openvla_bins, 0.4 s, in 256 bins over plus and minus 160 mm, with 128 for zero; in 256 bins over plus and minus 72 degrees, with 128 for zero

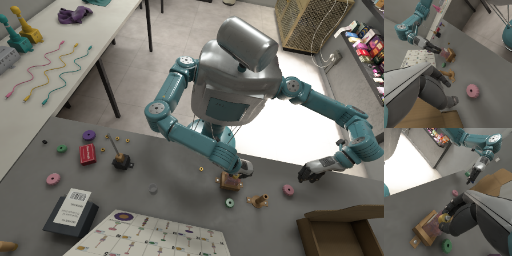R 176 186 749, -11 56 82, 99 5 11, 19, tips 15 30 124, 24 63 125, 6 64 125. L 457 208 743, -8 79 61, 100 4 8, 17, tips 15 -24 124, 15 -69 125, 7 -43 74. Base. Camera 806, 10 -56 -82

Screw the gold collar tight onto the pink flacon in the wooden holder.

128 128 129 121 168 187 8 128 132 125 128 125 126 128 126 127 128 128 128 128 128 128 46 128 128 128 128 128 128 128 128 128 128 128 128
